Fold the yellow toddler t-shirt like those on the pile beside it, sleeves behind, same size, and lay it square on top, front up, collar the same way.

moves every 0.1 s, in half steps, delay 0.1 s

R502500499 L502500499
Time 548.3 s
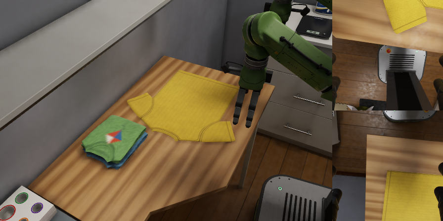C542 R591637492500600500462500408126t518426647i518574647m482574647r482426647e658602467 L554649418500600500538500592126t518574647i518426647m482426647r482574647e615610377

R497498499499496504500
R490492497501492508500
R484488495501488515500
R481488494500486519500
R479486494501482521500
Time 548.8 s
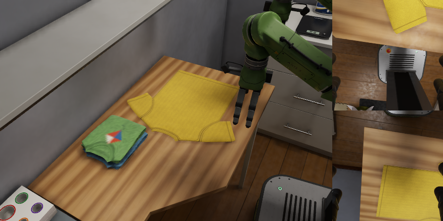C542 R588636492493600500468498405126t518426647i518574647m482574647r482426647e658604467 L554649418500600500538500592126t518574647i518426647m482426647r482574647e615610377

R475484494501480521500
R473484494500480523500
R472482493500478525500
R470482493501478527500
R470482493501476527500
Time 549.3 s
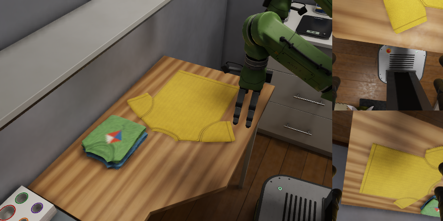C542 R581632490475597498484494401126t518426647i518574647m482574647r482426647e658612467 L554649418500600500538500592126t518574647i518426647m482426647r482574647e615610377

R468482494500476530500
R468482492500476530500
R468482494501478527500
R470482493501478527500
R473482494501478527500
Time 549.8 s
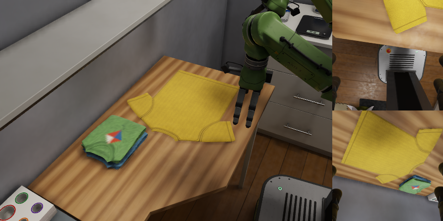C542 R571627488451587490509494401126t518426647i518574647m482574647r482426647e656620468 L554649418500600500538500592126t518574647i518426647m482426647r482574647e615610377

R473484494500478525500
R475486494500480523500
R477486495501482521500e489520506 Le500498500
R480490496500484519500
R482492498499486517500
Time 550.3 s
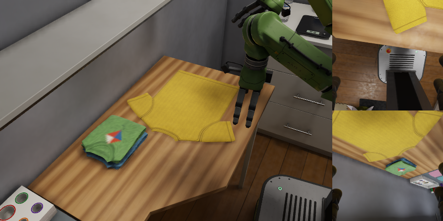C542 R564623487437575480528498404126t518426647i518574647m482574647r482426647e654624468 L554649418500600500538500592126t518574647i518426647m482426647r482574647e615610377

R487490498500490513500
hold
hold
R503500497
hold
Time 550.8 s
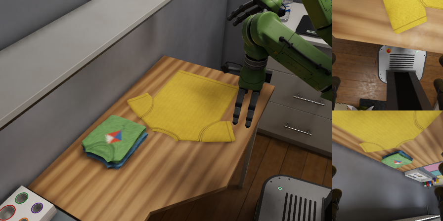C542 R561622486433571476534500406126t518426647i518574647m482574647r482426647e649631472 L554650418500600500538500592126t518574647i518426647m482426647r482574647e615610377

R504502499t500501500i500499500m500499500r500501500 L497498499500494500500
R503508501501498497500 L491498499500486500500
R501512502503496497500t500502501i500496501m500496501r500504501 L487500498501480502500
R499512503505494496500t500508503i500488504m500488504r500512504 L485500499503478501500e493502504
R501512502504494494500t500502501i500498501m500498501r500502501e500496500 L485500499503476501500e491496505
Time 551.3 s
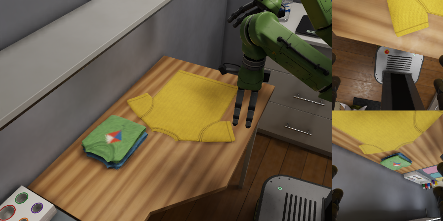C542 R561624486435572476535501406126t518428647i518571647m482571647r482429647e649632472 L552649418500600500528500596126t518574647i518426647m482426647r482574647e614610378

R503512501504494494500t500507502i500489503m500489503r500511503e493502504 L485500499501474502500
R503516501504494494500t500498498i500504498m500504498r500496498e493506504 L485502499501474502500
R503516503504494494500t500503500i500495501m500495501r500505501e494504502 L483498499501472502500e489498506
R503516503504494494500t500513502i500480502m500480502r500520502e498498501 L480498498503472501500e489494506
R503516503504494494500t500500499i500503498m500503498r500497498e498498501 L480500498503470501500
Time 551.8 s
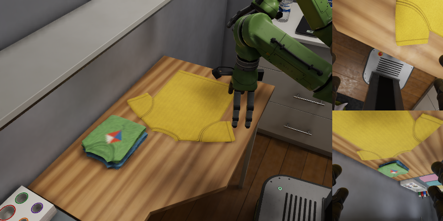C542 R561627487439576475540502408116t518433648i518565649m482565649r482435649e647632473 L548650418499600501507499600126t518574647i518426647m482426647r482574647e612610380

R503518503506494494500t500507500i500494500m500494500r500506500e498500501 L480500498501468502500
R501520504506494494500t500495497i500511496m500511496r500489496e496500501 L480500498501468502500
R501520502506492494500t500500499i500503499m500503499r500497499e496500501 L478500499501468502500
R503520501506492494500t500509500i500489500m500489500r500511500e496498501 L478500499501466502500
R503520503506492494500t500501499i500500498m500500498r500500498e496498501 L478500499501466504500
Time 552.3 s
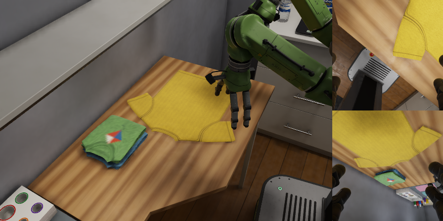C542 R562632488445580476546504411108t518438648i518561648m482561648r482439648e646631473 L542650418497600502479498598126t518574647i518426647m482426647r482574647e608611382

R504522505506492494500t500505500i500499500m500499500r500501500e496498501 L478500497503466503500
R504522505506492494500t500496499i500506498m500506498r500494498e496498501 L478498497503464501500
R503522503506492492500t500498499i500504499m500504499r500496499e496498501 L477498500501464502500
R501522504506492492500t500499499i500502499m500502499r500498499e494498502 L475500500501464502500
R501524504508492491500t500508500i500491501m500491501r500509501e494498502 L475500500503462501500
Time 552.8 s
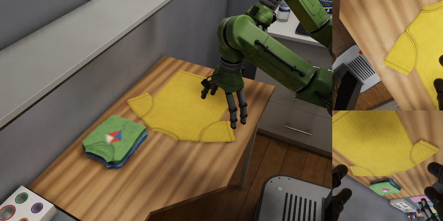C542 R562639490453585476553506415103t518441647i518560647m482560647r482440647e646631473 L535650418495600502447496585126t518574647i518426647m482426647r482574647e603614384

R501524504508492493500t500503500i500499500m500499500r500501500e498498501 L476500498503462503500
R503524503508492493500t500501500i500497499m500497499r500503499 L476500498503462503500
R503524503506492494500t500501500i500499499m500499499r500501499 L476500498503462501500
R503524503506492492500i500497499m500497499r500503499 L476498498503462501500
R504524505508492491500t500503500i500496500m500496500r500504500 L474500498505462502500
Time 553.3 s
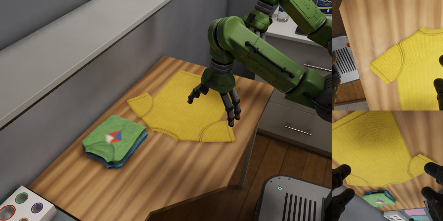C542 R562646491461589478560507420093t518446647i518555647m482555647r482445647e645630473 L528650418494600502421494561126t518574647i518426647m482426647r482574647e598616386

R502524506508490491500i500494500m500494500r500506500 L474500498505462502500
R501526504508490493500t500513500i500480500m500480500r500521500 L474500498504462501500
R501526504508492493500t500502500i500497500m500497500r500503500 L474498498504462501500
R503524503508492491500t500500499i500501500m500501500r500499500 L474500498505462502500
R503524503506492492500t500498500i500505500m500505500r500495500 L476500498507462502500
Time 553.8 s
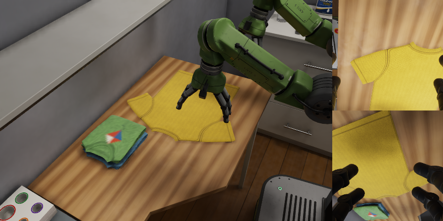C542 R563653492469593482567507426074t518453647i518543647m482543647r482457647e643630474 L521651418492600504405491531126t518574647i518426647m482426647r482574647e592618388

R503524503506490494500t500502500i500499500m500499500r500500499 L477498500507462502500
R502524506508490493500i500495500m500495500r500505500 L477498500507462502500
R502524506508492491500t500513499i500480498m500480498r500519498 L476500498507462502500
R501524504506492492500t500505500i500497500m500497500r500502500 L476500498507462502500
R503524503506492494500t500503500i500498500m500498500r500502500 L474500498507462502500
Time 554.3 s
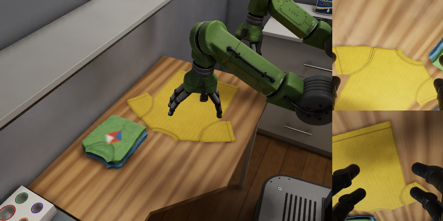C542 R563659494477596485572506431066t518457647i518539647m482539647r482461646e642630474 L515651418489599506401489500126t518574647i518426647m482426647r482574647e587620389

R503524503508492493500t500501500i500504500m500503500r500497500 L477498500507464502500
R503522503508492493500i500501500m500501500r500499500 L477498500509464501500
R503522503506492494500t500501500i500499500m500499500r500501500 L478500497509466501500
R501522504506492494500t500501500i500498500m500498500r500502500 L478500497507466502500
R501520504506492494500t500505499i500492499m500491499r500508499 L478500499507466502500
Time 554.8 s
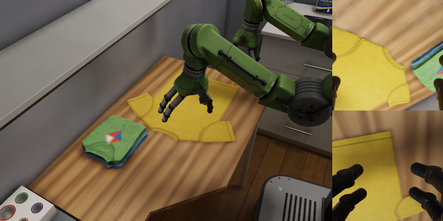C542 R564666495485598489578505438060t518462646i518537647m482537647r482463646e641630474 L507651417486599509407490464126t518574647i518426647m482426647r482574647e583621389

R503520503506492494500t500503500i500498500m500498500r500502500 L478500499507466502500
R503520503506494494500t500506499i500492499m500492499r500508499 L480500498507468502500
R503520503506494494500t500511498i500484497m500485497r500515497 L480498498507468502500
R501518504504492494500t500501500i500497500m500497500r500502500 L481498500507470502500
R503518503504492494500t500505500i500495500m500496500r500505500 L481498500507470502500
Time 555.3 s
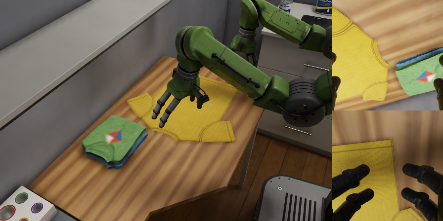C542 R564672496492599494582503443036t518472645i518524645m482523645r482476644e639630474 L501651417482598510422492437126t518574647i518426647m482426647r482574647e580622389

R503518503504494494500t500498502i500507502m500507502r500494502 L480500498507470502500
R503516503504496494500 L482498498505472502500
R501514502505494496500t500499501i500504501m500504501r500497501 L485498499505474502500
R501514502505494496500 L485498501504476501500
R503514501505494496500m500499500 L485500499504476501500
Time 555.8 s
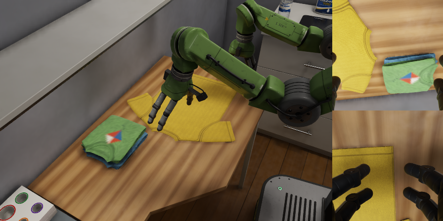C542 R564676497497600497586501448043t518471647i518529647m482529647r482471646e637630475 L496652417478597510441495420126t518574647i518426647m482426647r482574647e577622390

R503512501503496497500t500503499i500496499m500496499r500503499 L485498499504478501500
R503512501503496497500t500501500i500499500m500499500r500501500 L487500498504478501500
R503508501 L491498499504484501500
hold
hold
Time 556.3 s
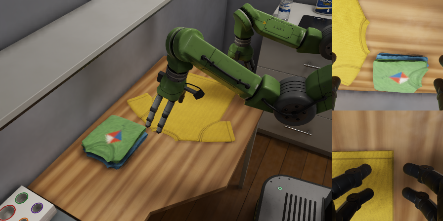C542 R564679497500600500587500451040t518472647i518528647m482528647r482472646e637630475 L492652417477597510456499410126t518574647i518426647m482426647r482574647e575621390

hold
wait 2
R503498501 L504498501
hold
R504498499
hold
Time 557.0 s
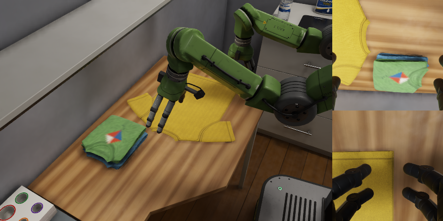C542 R564679498500600500587500451040t518472647i518528647m482528647r482472646e637630475 L492652417477597510455498410126t518574647i518426647m482426647r482574647e575622390

hold
L513504502498504501500t500497500i500503500m500503500r500497500
R500500500t500501500i500499500m500499500 L523508507498508501500t500493502i500510503m500510503r500490503
R502502499 L530512509497510499500t500498500i500502500m500502500r500498500
L530512509497510499500t500497499i500503499m500503499r500497499
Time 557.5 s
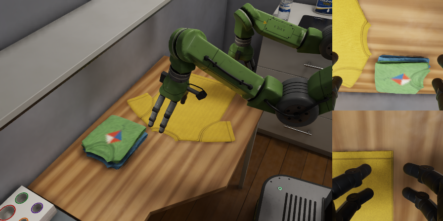C542 R564679497500600500587500451040t518472647i518528647m482528647r482472646e637630474 L494653418477597510453498412125t518571647i518430647m482430647r482570647e577622390

R502502499r500501500 L533512510497510499500t500498499
Rr500500501 L535514509497512499500t500497499i500503499m500503499r500497499
R502502499503500501500r500501500 L535514509497514499500t500496500i500504500m500504500r500496500
R502502499 L535516509497514499500t500496500i500505500m500505500r500495500
R502502499t500501500i500499500 L535516511497514497500t500496500i500505500m500505500r500495500
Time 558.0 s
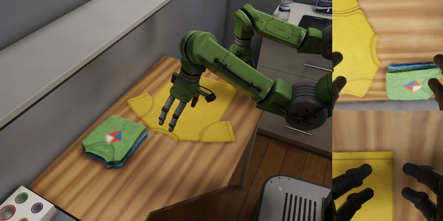C542 R564680498500600500587500451038t518473647i518527647m482527647r482472647e637630474 L503656420479597510444496417115t518566646i518435647m482435647r482565647e583625390

R502502499 L535516511497516497500t500495500i500505500m500505500r500495500
R501504497t500504499i500494499m500494499r500506499 L535516511495518498500t500492500i500505500m500505500r500495500
Rt500501500i500499500m500499500r500502500 L535518511496518499500t500496500i500505500m500505500r500495500
R500502500501500502500 L537518511497518497500t500493500i500505500m500505500r500495500
R500502500m500501500 L537518511497518497500t500492500i500505500m500505500r500495500
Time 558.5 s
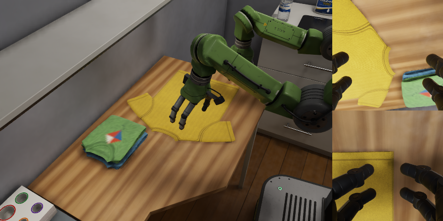C542 R564681497499600501587501451032t518476646i518524646m482524646r482476646e637631474 L511661423482598509433494426098t518556647i518443647m482443647r482557647e589627389

R502504499 L538518512495518498500t500493500i500505500m500505500r500495500
R502504499t500501500i500499500r500501500 L535518511495518498500t500494500i500505500m500505500r500495500
R502506499r500500501 L535518511497520497500t500495500i500505500m500505500r500495500
R502506499501500502500i500499500r500500501 L535518511497520497500t500494500i500505500m500505500r500495500
R501504497m500499500 L535520511495520498500t500495500i500505500m500505500r500495500
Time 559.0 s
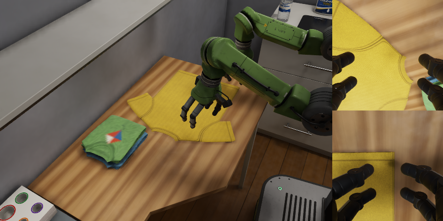C542 R564682497499600501587502451033t518476647i518525646m482525646r482476647e638631474 L521666426485599508421493439080t518546647i518450647m482450647r482550647e595629388

R501504497m500501500r500501499 L535518509496520499500t500494500i500505500m500505500r500495500
R502506499m500499500r500501499 L533518510495520498500i500505500m500505500r500495500
R502506499501502502500 L533520510495520498500t500496500i500505500m500505500r500495500
R500506500 L530520509497520497500t500496500i500505500m500505500r500495500
R499506498 L530520509497520497500t500495500i500505500m500505500r500495500
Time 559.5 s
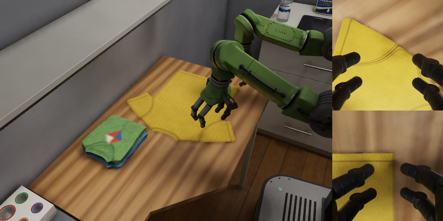C542 R564684497498600501587502451032t518476647i518524646m482525646r482476646e639631474 L528671429488599506412492453066t518539647i518457646m482457646r482543646e600630387

R501506497 L529518509495520498500i500505500m500505500r500495500
R502506499 L528518507495518498500t500496500i500505500m500505500r500495500
R502506499501500502500t500504499i500494499m500495499r500505499 L528518507497518499500t500497500i500505500m500505500r500495500
R502506499t500501500i500499500m500499500r500501500 L526520508497518499500t500496500i500505500m500505500r500495500
R502506499t500504499i500495499m500495499r500505499 L523518507497516499500i500505500m500505500r500495500
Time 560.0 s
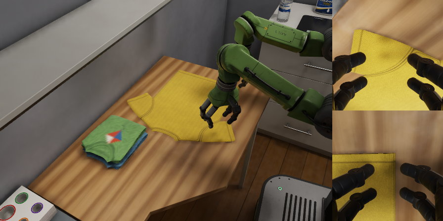C542 R564686497497600502587503450030t518477646i518523646m482523646r482477646e639632474 L536676431491600504405493471051t518532647i518465647m482465647r482535647e603631386

R502506499t500499500i500501500m500501500r500499500 L523518505497516497500t500497500i500505500m500505500r500495500
R500506500i500502501m500502501r500498501 L521518506497514499500t500496499i500505499m500505499r500495499
R502508499503500501500t500498501 L519518506497514499500t500489497i500515496m500515496r500485496
R502508499m500501501 L519516506497512499500t500499500i500502500m500502500r500498500
R501508497 L518516504497512499500t500498500i500503500m500503500r500497500
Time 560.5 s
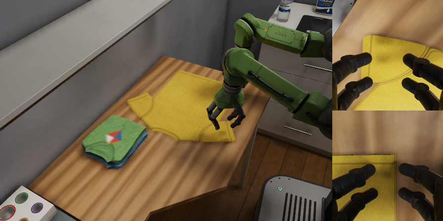C542 R564688497496600502587504450029t518477646i518522647m482523646r482478647e640632473 L542681433493600502401494484034t518524645i518475645m482475645r482525645e606632385

R499506498 L516518503497510499500t500504502i500496502m500496502r500504502
R502506499 L514518504497508499500t500501501i500499501m500499501r500501501
R502506499 L512516504497508499500t500502501i500498501m500498501r500502501
R502506499 L510514503498508501500
R502506499 L509514501500506500500
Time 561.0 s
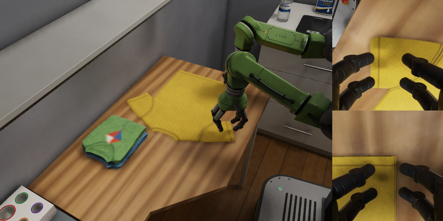C542 R564690497496600503587505450030t518477647i518523647m482523647r482477647e640632473 L545686434495600500400495493035t518525647i518475646m482475646r482525646e607632384

R502506499 L509514501
R502508499 L509514501500502500500
R502508499 L507514502
R502508499 L507514502
R502506499 L507512502
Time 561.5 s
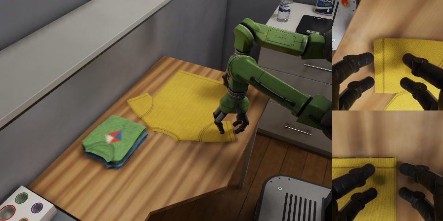C542 R564692497496600503587505450030t518477647i518523647m482523647r482477647e640633473 L547690435495600500400495497035t518526647i518474647m482474647r482526647e608633384

R501506497 L506512500
R501506497 L504510501
R502508499 L504510501
R502508499 L503510501
R500506500 L503510501
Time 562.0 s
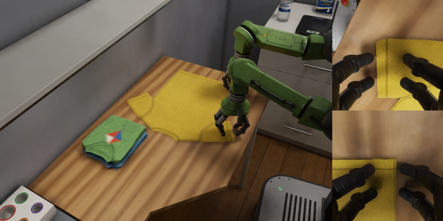C542 R564694497496600503587505450030t518477647i518523647m482523647r482477647e640633473 L548693435495600500400495497035t518526647i518474647m482474647r482526647e608633384

R500504500 L502508499
R502506499 L502508499
R502506499 L502506499
L504506499
hold
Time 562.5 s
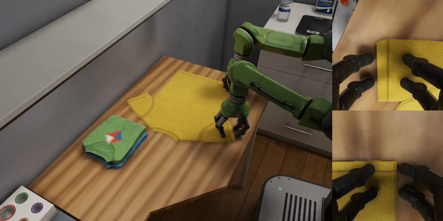C542 R564695497496600503587505450030t518477647i518523647m482522647r482477647e640633473 L549695436495600500400495497035t518526647i518475646m482475646r482526647e608633384

hold
R500504500t500503500i500498500m500498500r500502500 L499504498t500497500i500502501m500502501r500497500
R498502501t500508498i500489497m500490497r500511497 L497502499t500491498i500510498m500510498r500488497
R496502501t500517493i500475490m500475490r500525490 L495502498t500479492i500528489m500528489r500472489
Rt500526488i500464481m500464481r500536481 L493502498t500470485i500541477m500541477r500459477
R498498501t500523488i500469482m500469482r500531482 L496500499t500475487i500534480m500534480r500466480
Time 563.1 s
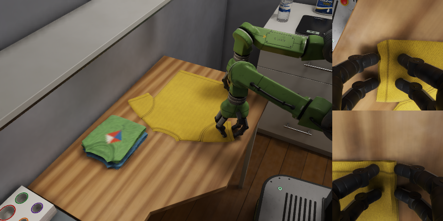C542 R564696497496600503587505450018t518483645i518516645m482516645r482484645e639633473 L548695436495600500400495497022t518519646i518481645m482481645r482518645e608634384

R499498503t500516493i500478489m500476487r500524487 L497498499t500484494i500521490m500523489r500477489
R499498503i500480490m500477489r500523489 L497498499t500486495i500518492m500520491r500480491
R498498501t500518491i500476486m500473485r500527485 L497500499t500483492i500522488m500524487r500476487
R496498501t500520490i500475485m500472484r500528484 L497500499t500484492i500521489m500523488r500477488
R496500501t500522488i500471482m500469480r500531480 L496500499t500483491i500523487m500525486r500476486
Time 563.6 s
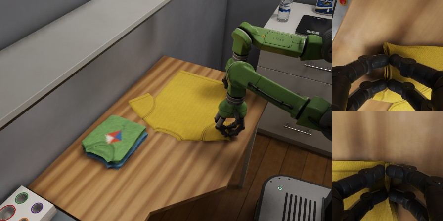C542 R563696498496600503587505450000t518491643i518505642m482508643r482492643e639633474 L547696436495600500400495497000t518509643i518494642m482493642r482507642e607633384

R496500501t500523487i500469480m500467478r500533478 L496500499t500481490i500524486m500526485r500474485
Rt500525485i500468478m500465476r500535476 L496500499t500477487i500529481m500531480r500469480
R498498501t500526484i500466476m500464475r500536474 L496500499t500474484i500533477m500534476r500466476
Rm500464474 L496500499t500474484i500534476m500535475r500465475
L497500499
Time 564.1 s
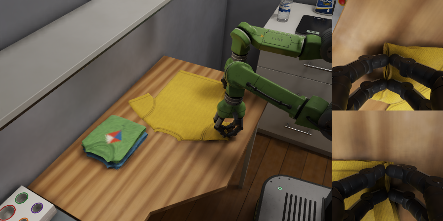C542 R562696498496600503587505450000t518491644i518505642m482507643r482493643e638633474 L545696436495600500400495497000t518508644i518494642m482493643r482505643e607633385

R500500500r500537474 Li500533477m500532477r500468476
Lt500476485i500532478m500531478r500469478
Lt500474484i500534476m500533476r500467476
Lt500473483i500534475m500534475r500466475
hold
Li500535475
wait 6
R504496499 L503498497
R508494497 L507496496
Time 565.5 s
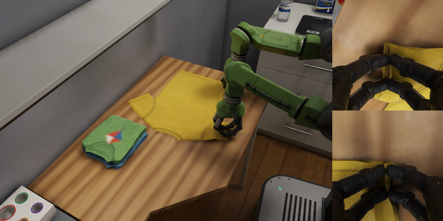C542 R561696498496600503587505450000t518491644i518505642m482507643r482493643e637633474 L545696436495600500400495497000t518508644i518495642m482495642r482505643e606633385

R511492494 L511494494
R510490492 L511492494
R512490492 L513490494
R515492493 L514490491
R515492493 L514492491
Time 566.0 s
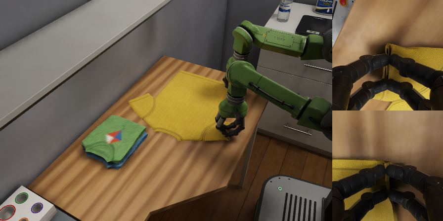C542 R564694497496600503587505450000t518491644i518505642m482507643r482493643e640633473 L547694434495600500400495497000t518508644i518495643m482495642r482505643e608633383

R515492493 L514492491
R516494490 L516494492
R518496490 L518496492
R521498488 L521498488
R521498488 L521498487
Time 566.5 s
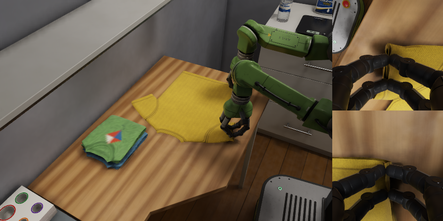C542 R567693495496600503587505450000t518491644i518505642m482507643r482493643e644633472 L551692432495600500400495497000t518508644i518495643m482495642r482505643e611633381

R523498486 L521498487
R523500486 L523500488
R523500486 L525498487
R525498485 L526498485
R526498485 L526498485
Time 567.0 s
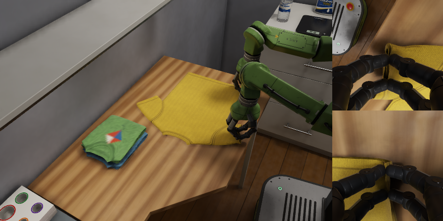C542 R573692492496600503587505450000t518491644i518505642m482507643r482493643e649633470 L556692429495600500400495497000t518508644i518495643m482495642r482505643e616633377

R529498486 L526500485
R528500484 L528500484
R526498485 L528500484
R528500484 L530500483
R530498483 L528498484
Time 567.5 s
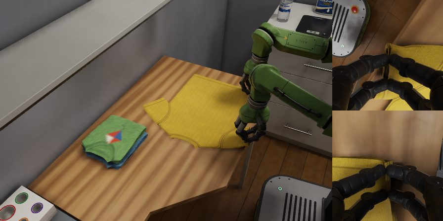C542 R579692488496600503587505450000t518491644i518505642m482507643r482493643e656633469 L563692425495600500400495497000t518508644i518495643m482495642r482505643e621633371

R530500483 L530498483
R530500483 L530500483
R528500484 L528500482
R528500482 L528500482
R528500484 L528500484
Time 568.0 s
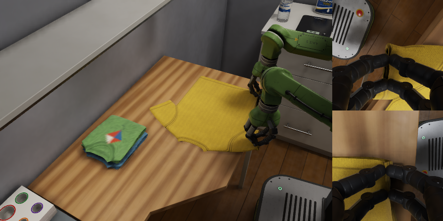C542 R587692484496600503587505450000t518491644i518505642m482507643r482493643e664632467 L570692421494600500400494497000t518508644i518495643m482495642r482505643e626632365

R528500484 L526500485
R526500485 L526500485
R525498485 L525498485
R523500488 L525500487i500535474
R521500488 L521500488
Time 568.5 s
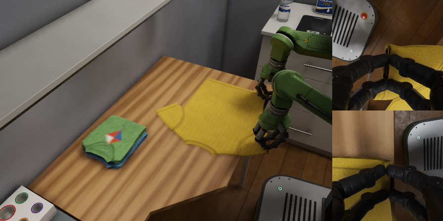C542 R593692480496600503587505450000t518491644i518505642m482507643r482493643e672631467 L577692417495600500400495497000t518508644i518495643m482495642r482505643e631630359

R515500493
hold
L500498500
hold
hold
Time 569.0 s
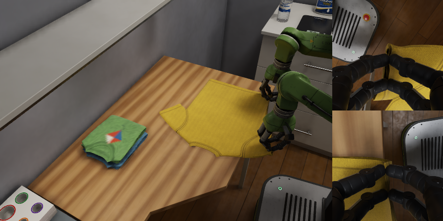C542 R596692479496600503587505450000t518491644i518505642m482507643r482493643e675630467 L580692415495600500400495497000t518508644i518495643m482495642r482505643e632629357

hold
R500500500 L500502500
hold
R499500498
hold
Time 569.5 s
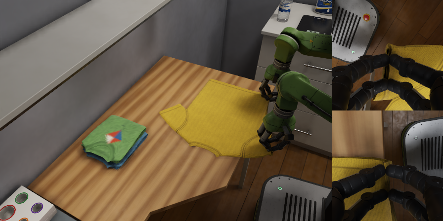C542 R596692479496600503587505450000t518491644i518505642m482507643r482493643e675630467 L579692415495600500400495497000t518508644i518495643m482495642r482505643e632629357

R500500500
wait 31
R500498500 L498492501
R498496501 L497486503500502500500
R498496501 L495482504499504498500
R498496501 L493480504499504498500
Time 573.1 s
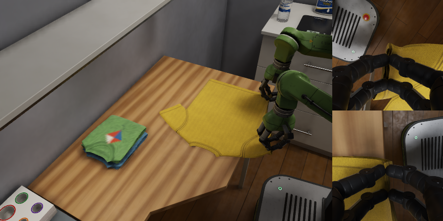C542 R596692479496600503587505450000t518491644i518505642m482507643r482493643e674630467 L579691416495600500400495497000t518508644i518495643m482495642r482505643e632629357

R497494503497500499500 L491478505499506498500
R497492503 L490478508499508498500
R497494503499500498500 L488478508497508499500
R494494502499500498500 L486476509497508499500
R492494503499500496500 L482476510497510497500m500534475
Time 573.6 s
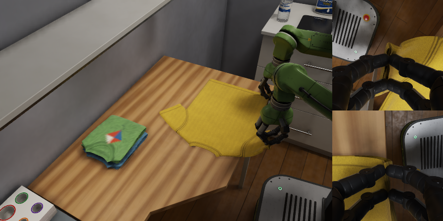C542 R595690479497600502587504450000t518491644i518505642m482507643r482493643e673630466 L577686417496600500400496502000t518508644i518495643m482495642r482505642e630629360

R493492504499500496500 L481476513499512496500
R493494504499500496500 L481478513499514496500
R493494504497500497500 L477476514497516497500
R493494504497500497500 L476478517496518495500
R491494505498500494500 L474478517496518495500
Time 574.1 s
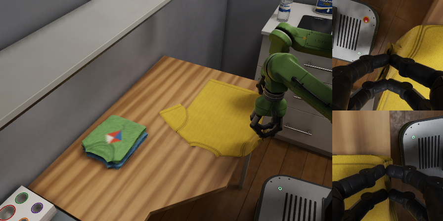C542 R593689480500600500587500450000t518491644i518505642m482507643r482493643e669631467 L572680420499600498401499513000t518508644i518495643m482496642r482505643e625630367

R489494506498500494500 L472480518496518495500
R489494506496500495500 L469482521498520494500
R490496508496500495500 L467484522498522494500
R488496508498500494500 L467486522496522495500
R489498506498500494500 L467488522496524495500
